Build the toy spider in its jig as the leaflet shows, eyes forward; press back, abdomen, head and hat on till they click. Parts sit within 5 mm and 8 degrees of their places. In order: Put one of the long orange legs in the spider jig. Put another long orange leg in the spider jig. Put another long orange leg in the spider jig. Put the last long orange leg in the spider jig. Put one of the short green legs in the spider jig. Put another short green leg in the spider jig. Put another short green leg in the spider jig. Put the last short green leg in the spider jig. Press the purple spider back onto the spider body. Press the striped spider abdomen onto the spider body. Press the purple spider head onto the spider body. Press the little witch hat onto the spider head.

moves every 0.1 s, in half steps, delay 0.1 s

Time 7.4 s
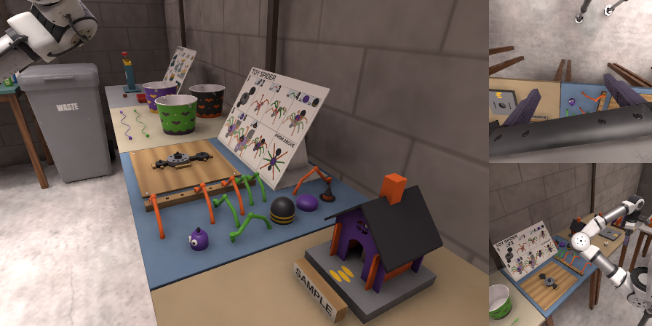C527 R423535326499600500431499572110e410504410

hold
B500499500
B501495500
B502490500
B503485500
B504480500
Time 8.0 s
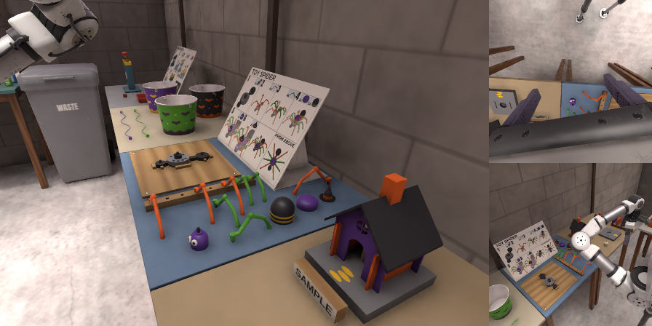C527 R425534325499600500431499572110e411504409

B504476500
B505472500
B506468500
B507465500
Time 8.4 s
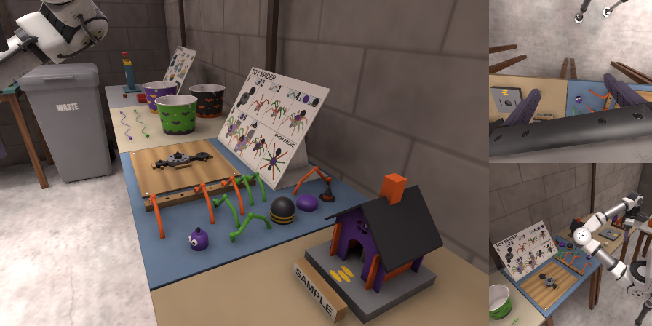C527 R433534319499600500431499572110e420504403

B507462500
B507460499
B507459499
B508458500
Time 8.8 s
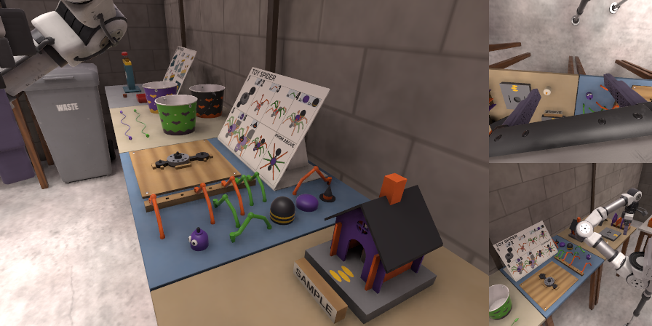C527 R447534309499600500431499572110e433504393

B508457500
B508457500
B508458500
B508459500
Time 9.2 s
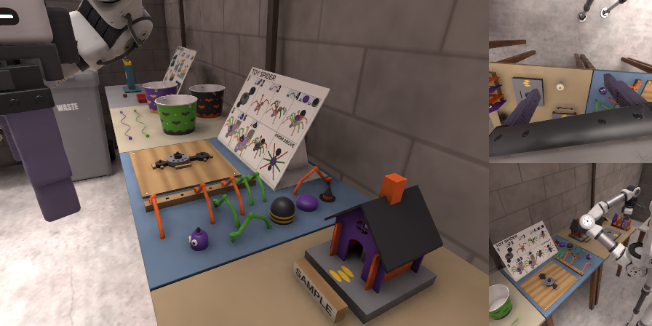C527 R462535298499600500431499572110e449504382

B507461500
B507464500
B506467500
B505470500
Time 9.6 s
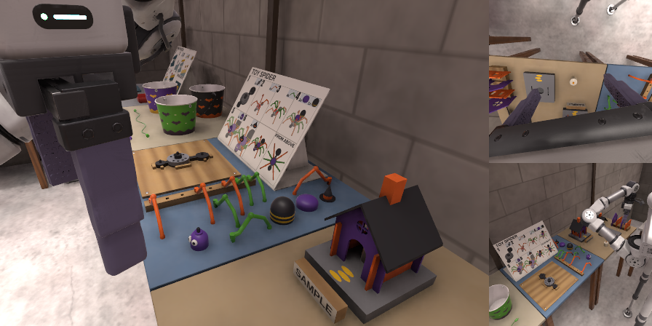C527 R476535288499600501431499572110e463504372

B505474500
B504478500
B503483500
B502488500
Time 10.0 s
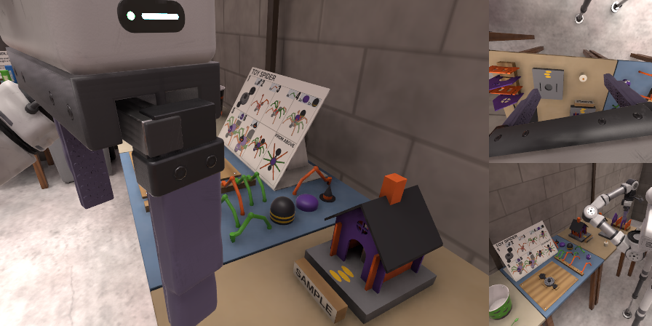C527 R486535281499600500431499572110e472504365

B502493499
hold
hold
hold
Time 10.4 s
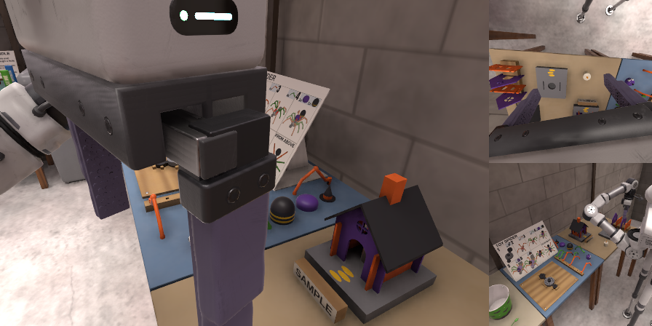C527 R489535279499600500431499572110e476504363

hold
hold
R495496515500494500500
R487496534500484500460
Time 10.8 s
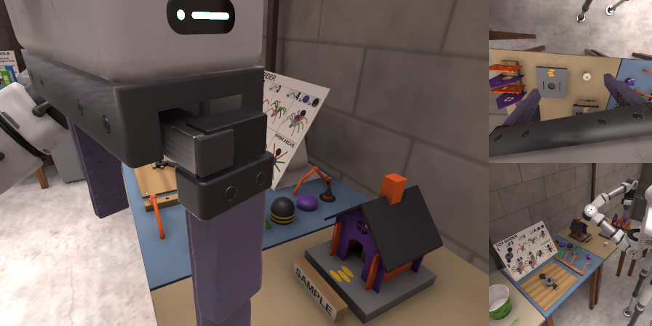C527 R489535279499600500431499572110e476504363

R476518557500462500460
R471544575500440500460
R468552586500420500500
R466548590500408500500
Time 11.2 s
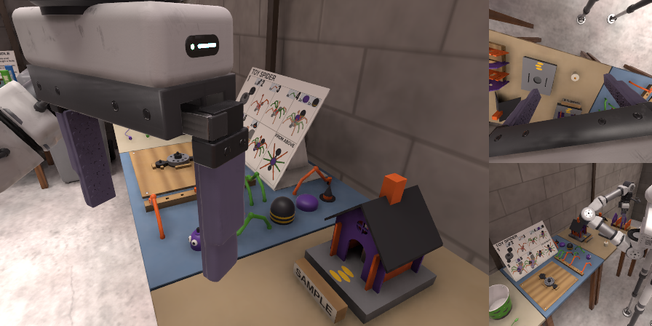C527 R484538290500600500414500551109e466505374

R468536586500402500460e396510570
R470526581500400500460e404516558
R473520575500400500460e397504544
R474518574500400500460
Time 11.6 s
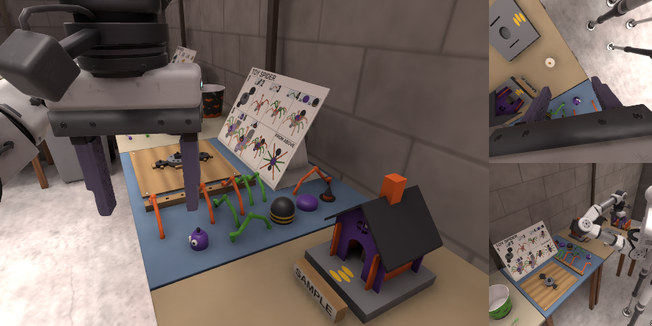C527 R477547309500600500402500481070e443507390

R475522570500402500460e402510528
R475526570500402500462e407518522
R478528569500400500500e395504510
R474528567500400500500e393498500
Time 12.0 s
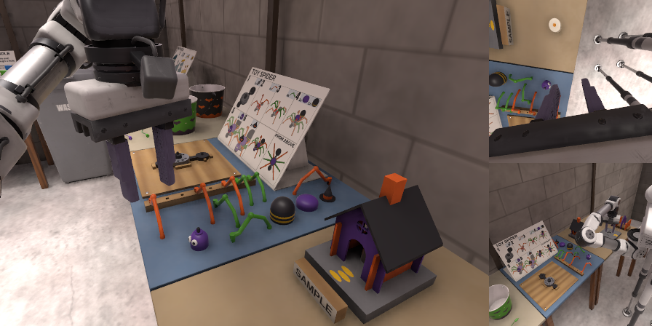C527 R472552324500600500441500419031e420509397

R474528567500400500500e407516502
R477528566500400500500e409514497
R476528568500400500500e403500481
R473528569500402500500e413514485
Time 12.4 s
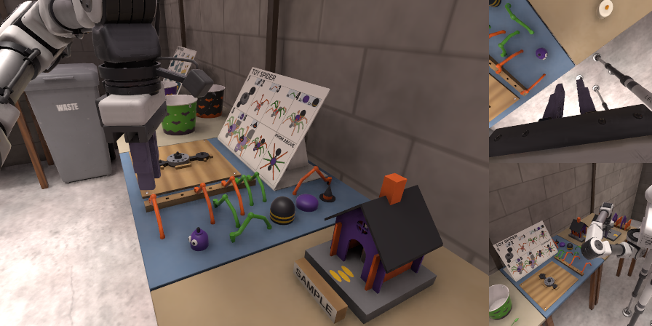C527 R466558339500600500514500401022e398511397

R473530571500402500500e420520484
R474532572500400500500e419504470
R473532575500400500500e425512473
R471532579501400498500e432524476
